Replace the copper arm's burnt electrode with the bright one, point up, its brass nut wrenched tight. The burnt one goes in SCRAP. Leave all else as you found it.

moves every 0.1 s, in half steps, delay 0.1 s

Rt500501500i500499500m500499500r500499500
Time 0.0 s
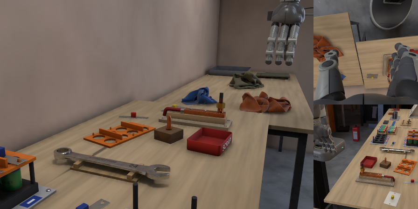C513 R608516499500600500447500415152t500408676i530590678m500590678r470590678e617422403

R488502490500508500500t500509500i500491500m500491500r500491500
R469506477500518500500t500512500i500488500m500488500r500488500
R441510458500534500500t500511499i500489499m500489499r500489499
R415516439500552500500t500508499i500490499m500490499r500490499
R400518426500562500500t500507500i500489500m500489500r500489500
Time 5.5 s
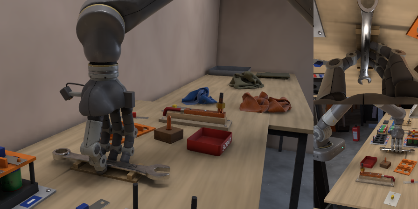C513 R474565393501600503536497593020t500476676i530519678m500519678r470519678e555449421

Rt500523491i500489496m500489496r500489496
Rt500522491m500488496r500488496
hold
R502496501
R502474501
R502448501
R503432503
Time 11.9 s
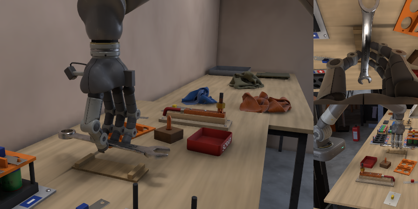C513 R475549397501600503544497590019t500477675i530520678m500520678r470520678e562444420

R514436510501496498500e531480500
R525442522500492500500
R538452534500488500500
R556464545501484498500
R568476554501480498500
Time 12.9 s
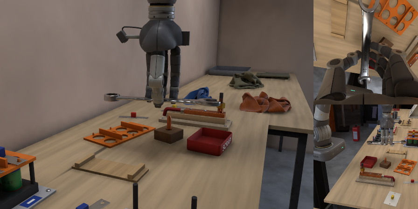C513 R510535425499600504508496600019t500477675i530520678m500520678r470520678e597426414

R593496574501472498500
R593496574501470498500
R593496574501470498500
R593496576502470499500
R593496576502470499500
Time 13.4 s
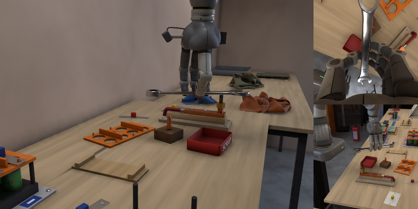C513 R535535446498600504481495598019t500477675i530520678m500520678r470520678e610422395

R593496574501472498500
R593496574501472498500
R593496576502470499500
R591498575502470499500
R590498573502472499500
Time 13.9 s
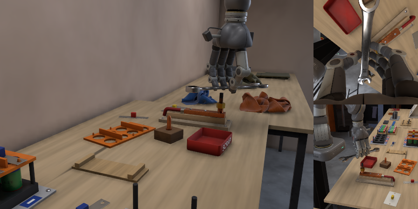C513 R558534465497600504457495590019t500477675i530520678m500520678r470520678e612422390

R585500568502474499500
R572504555501478498500
R555508547501482496500
R536512533503488497500
R522516517502492499500
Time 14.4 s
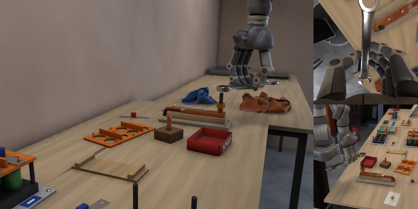C513 R576536479496600504441494580019t500477675i530520678m500520678r470520678e613422396

R509510505
R501502502
hold
hold
R500498523
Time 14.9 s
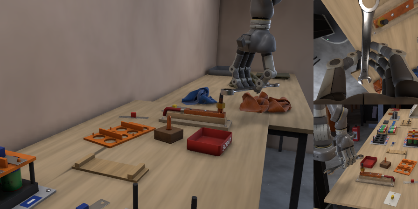C513 R577538481497600505439494579019t500477675i530520678m500520678r470520678e614422397

R498500545
R499502556
R498502551502500499500
R495506534508500494500
R493512517512500487500
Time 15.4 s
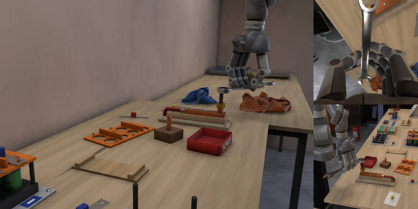C513 R576539493499600506440494579019t500477675i530520678m500520678r470520678e613423409

R491514502514500481500
R491512495514500481500
R495512496510500488500
R496512499
R498510501
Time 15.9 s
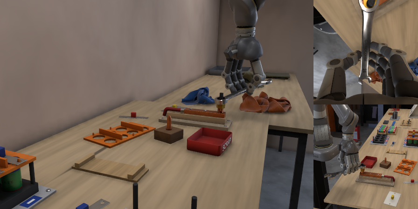C513 R575543493511598515439494579019t500477675i530519678m500520678r470520678e611423411

R497504503
R498500506
R498498506
R505500505
R510502503499500502500
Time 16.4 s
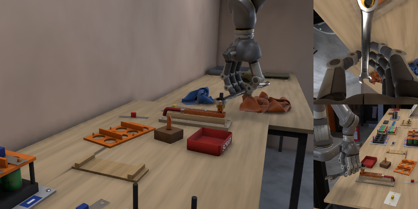C513 R575544494510598515439494579019t500477675i530519677m500520678r470520678e611424412

R510510503495500509500
R509518505489500516500
R507524504487500517500
R503522503489500516500e515506529
R502512501493500509500
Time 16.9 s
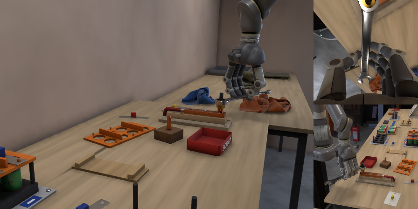C513 R576549495498600506439494579019t500477675i530519678m500520678r470520678e614425417

R502502501
hold
hold
R500500500
R498502499502500499500
R492502506502492499500
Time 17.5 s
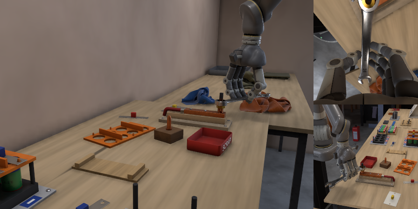C513 R576550495497600505440494579019t500477675i530519678m500520678r470520678e614425418

R488500513500482500500
R485500517500478500500
R479498521502476501500
R475498522502474501500
R473498523502472501500
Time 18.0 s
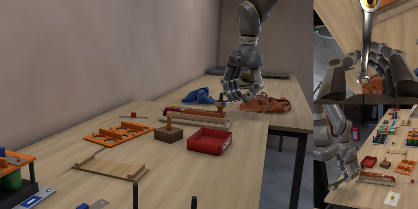C513 R573550498496600505427494568019t500476676i530519678m500519678r470518678e614426423

R471498523502468501500
R469498522502466501500
R468498518500468500500
R468498516500470500500
R469498514502470501500
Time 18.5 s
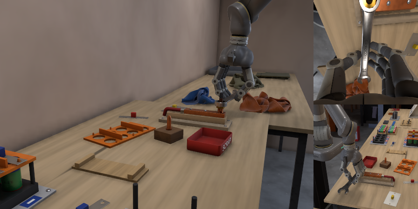C513 R566550503495600504411494545019t500476676i530519678m500519678r470519678e613429431

R470498510502470501500
R471498508502470501500
R471498508502472501500
R469498506502472501500
R474498503499474502500
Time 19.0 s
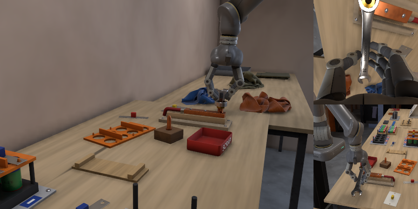C513 R556550506494600503401493515019t500476675i530519677m500519678r470519678e612432436

R487498503
R500498500502500501500
R504496499502504501500
hold
R500498500
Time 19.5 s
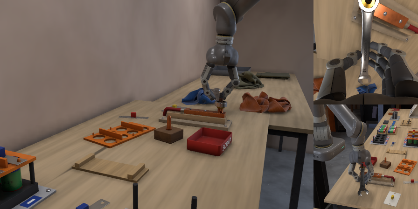C513 R555550506493600502401493510019t500476675i530519678m500519678r470519678e612432437

hold
hold
R500494500498500499500
R500488500
R500480500
R500472500
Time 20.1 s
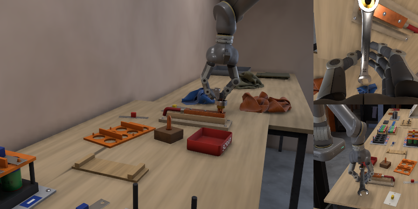C513 R555549506493600501401493510019t500476675i530519678m500519678r470519678e612432436

R500458500
R501448498
R499452496500502500500
R494460490500504500500
R482472476498512499500
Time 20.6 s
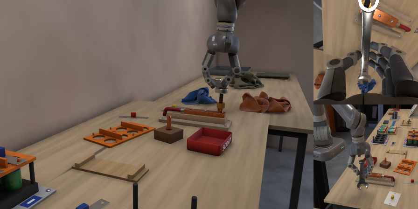C513 R555538506493600502401493512019t500476675i530519678m500519678r470519678e613429430

R468482458500520500500
R455490438501528498500
R445494422501536498500
R436498411500542500500
R433498406500544500500
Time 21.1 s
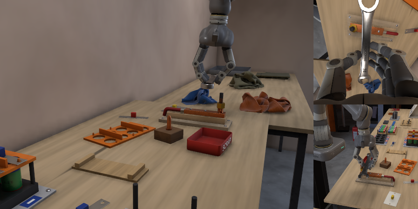C513 R542534488495600503409494540019t500476675i530519678m500519678r470519678e608426420

R431498404500546500500
R431500404500546500500
R431500404498546499500e487500488
R431500404498546501500
R430500408499546502500
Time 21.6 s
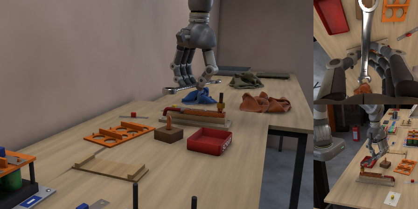C513 R525535464497600505431494572019t500476675i530519678m500519678r470519678e604425414

R430500403500546500500
R429500405500546500500
R431500406500546500500
R431498406498546501500
R431500404498546501500
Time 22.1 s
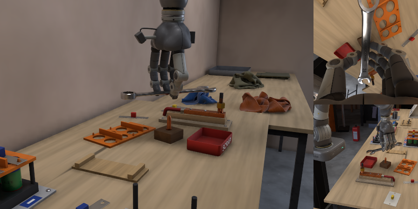C513 R503535435500600506473494596019t500477675i530519678m500519678r470519678e593427414

R433500406500546500500
R433502406500546500500
R438506412499542502500e441524504
R443510422499538502500
R449516432498534501500
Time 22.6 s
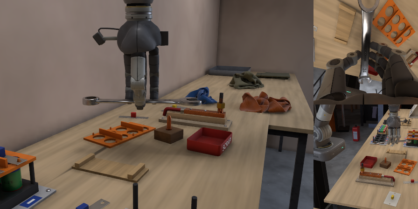C513 R486537410502600506514494599019t500477675i530519678m500519678r470519678e576433415

R454522435498530501500
R463528448500526500500
R470532458500520500500
R476540466499516502500
R482546474499512502500
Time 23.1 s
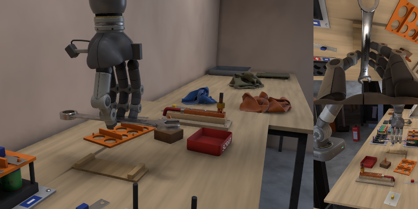C513 R476544397504600505534494594019t500477675i530519678m500519678r470519678e563440412

R490552485499508502500
R496554493
R499534498
hold
hold
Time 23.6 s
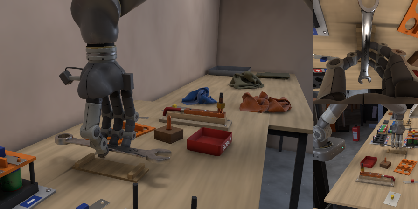C513 R474557394504600505539494592019t500477675i530519678m500519678r470519678e558444412

hold
R500512500
R500528500
R502536501499502498500e484516512
R502532501t500516494i500492498m500493498r500491497
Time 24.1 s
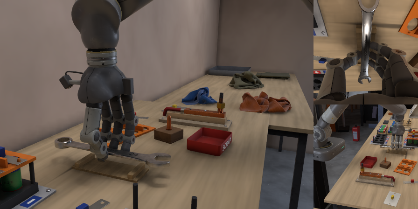C513 R474561394504600504539495592019t500477675i530519678m500519678r470519678e556446413

R501522502t500506498i500497499m500498499r500497499
R500510500t500499500i500501500m500501500r500501500
R500504500t500497500i500502500m500502500r500502500
Rt500496500i500503499m500502499r500502499
Rt500495500i500503499m500503499r500503499
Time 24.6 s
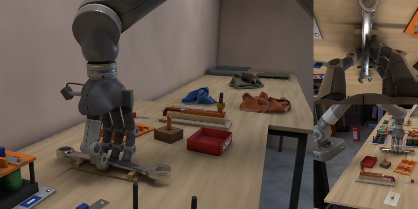C513 R474564394504600504540495592023t500476675i530522678m500522678r470522679e555447414

Rt500493501i500506500m500506500r500506500
Rt500492501m500505500r500505500
R501498498t500491501r500503500
R501472498t500492502
R502442501t500498501
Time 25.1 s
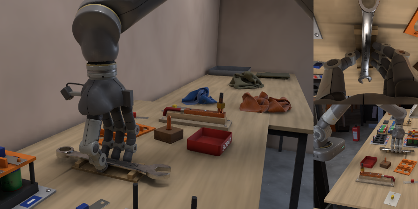C513 R474562394504600504540495592037t500467676i530527678m500527678r470527678e556446414

R507426506t500502500
R509428511t500504500
R517434519
R527442528
R537450537500502500500
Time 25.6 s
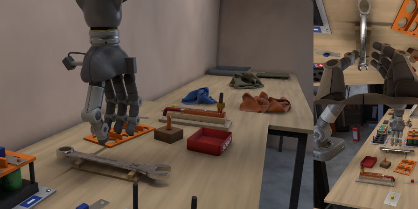C513 R477545397504600504540495592035t500470676i530527678m500528678r470528678e566438412

R545458546e556470509
R555468557500502500500
R562476567498502499500
R572484576498502499500
R580490585498504499500
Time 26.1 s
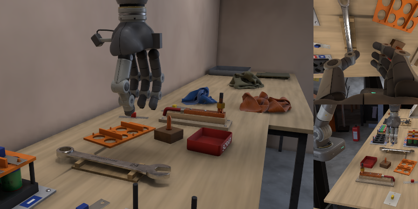C513 R492536412503600503542496591034t500470676i530527678m500528678r470528678e584430413

R586494593500504500500
R589498596500504500500
R592500594498504499500
R590500594
R589500596500504500500
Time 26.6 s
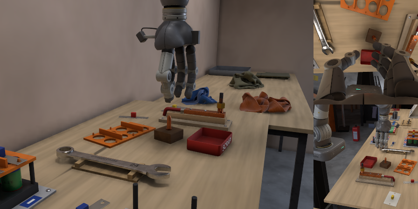C513 R516535438502600501545498589034t500470676i530527678m500528678r470528678e601424407

R591500596500504500500
R591500596500504500500
R589500596500504500500
R582504585
R572508576500502500500
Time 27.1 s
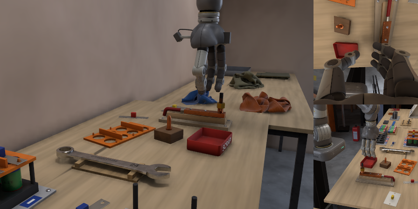C513 R541535464500600500548500588034t500470676i530527678m500528678r470528678e607423406

R556518559500502500500
R539526540500502500500
R519538520
R506548508
R501554502
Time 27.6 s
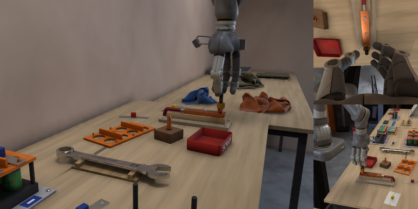C513 R552544476500600500549500587034t500470676i530527678m500528678r470528678e606424412

R500552500
R501532498e498506520
R501510498
hold
hold
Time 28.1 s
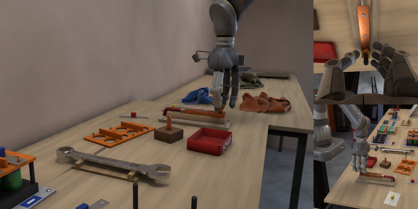C513 R552551476500600500549500587034t500470676i530527678m500528678r470528678e606425416

R505508512488500507500
R514514523478500512500
R528514518473500515500
R536510506473500515500
R537508508475500516500t500504499
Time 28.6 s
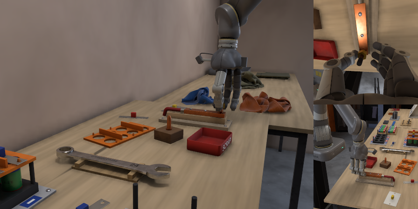C513 R557554478490598481548521585038t500467677i530527678m500528678r470528678e607427425

R532508519477500516500
R519506530485500510500t500505498
R507502535t500506498
R488498536t500506498
R470498533t500505499
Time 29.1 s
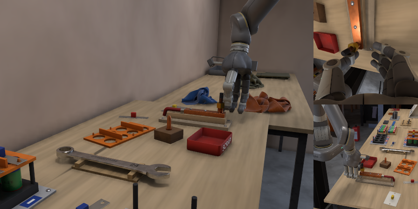C513 R562555484484594470544534583034t500471675i530527678m500528678r470528678e609431435

R453498528
R454500510t500499501
R463498492t500496501
R468500483t500494502
R479500471t500493502
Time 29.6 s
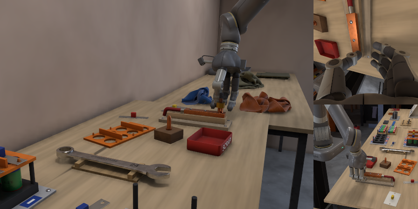C513 R552554488483594470545534582028t500477674i530527678m500528678r470528678e606433438

R495500465t500492502
R512498464t500493502
R524500465
R536498477
R540498490
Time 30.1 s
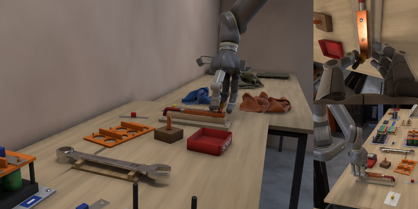C513 R553555479483594471546534582038t500466677i530527678m500528678r470528678e607430432

R538500505
R531500517t500503499
R517500528t500505499
R505498533
R490498537t500507498
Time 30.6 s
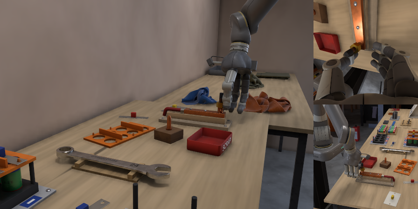C513 R562554482483594470545534582039t500465677i530527678m500528678r470528678e609430433

R471498537t500508498
R452498530500504500500
R445502511t500501500
R459500491t500497501e492504508
R470498481t500496501
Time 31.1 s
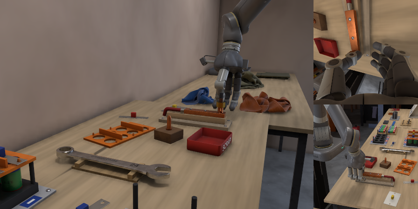C513 R554554488483594470545535582028t500476674i530528678m500528678r470528678e606433439

R483500472t500494501
R495500465t500493502
R510498463t500493502
R526500466t500494502
R538500477t500497501
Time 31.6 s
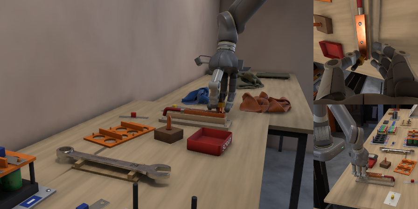C513 R551554481483594470546534582036t500468676i530528678m500528678r470528678e607431433

R540498490
R536498504t500502499
R531500515t500504499
R520500526t500505498
R505500535t500506498
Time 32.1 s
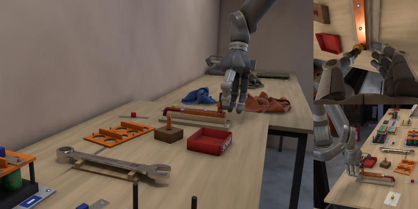C513 R561554480483594470546535582039t500465677i530528678m500528678r470528678e609430432

R488498536t500507498
R471498536t500507499
R453498528
R449502511
R459498491t500497501
